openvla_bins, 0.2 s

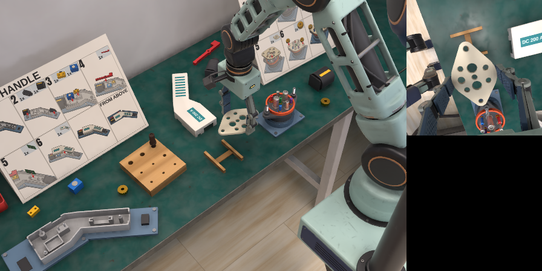R 94 -47 1328, 4 64 77, -64 -57 52, 84. Base. Camera 1116, -4 -65 -76

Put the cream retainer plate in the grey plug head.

153 107 139 128 128 128 142 128 128 128
